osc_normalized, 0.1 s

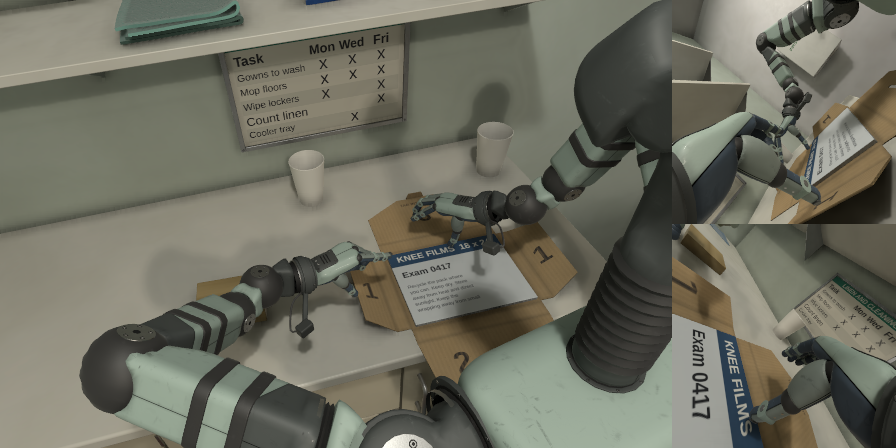R 512 -122 54, 34 22 -91, 77 49 41, 79, tips 13 -6 104, 18 84 106, 4 86 106, -10 90 102. L 431 62 93, 1 -70 -71, 0 71 -70, 59, tips 13 11 103, 13 -85 105, 5 -36 62, -8 -34 56. Base. Camera -82 313 737, 69 -26 -67, -41 -91 -7

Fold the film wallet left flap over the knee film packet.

[-0.002, 0.001, -0.034, 0.000, 0.000, 0.000, -1.00, 0.000, 0.000, 0.000, 0.000, 0.000, 0.000, 0.000, 0.000, 0.000, 0.000, 0.000, 0.000, -0.006, 0.009, -0.102, -0.023, -0.003, -0.018, -0.46, 0.000, 0.000, 0.000, 0.000, 0.000, 0.000, 0.000, 0.000, 0.000, 0.000, 0.000, 0.000, 0.000, 0.000, 0.000]
